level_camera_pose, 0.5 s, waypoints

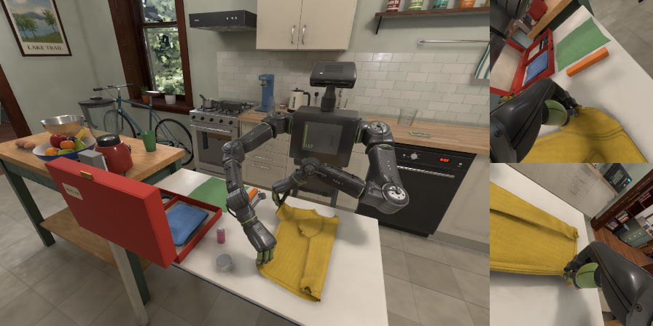R 77 628 527, 7 100 -5, 70 -8 -71, 0, tips 16 41 125, 22 53 126, 4 47 126, -12 47 122, -28 49 109. L 163 589 788, 1 100 -1, 97 -1 -26, 0, tips 15 -41 125, 22 -53 126, 4 -48 126, -13 -47 122, -28 -49 110. Base. Camera 1469, 0 45 89, 100 -1 0
R519657382507600495570492429000t500500500i500500500m500500500r500500500l500500500 L541647447501600499597499474000t500500500i500500500m500500500r500500500l500500500 B500500500

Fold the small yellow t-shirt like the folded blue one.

R522655380500600499571499429000t505545472i497473486m502488492 L549643443493600503596508474000t507455472i497527486m502514491r500499500
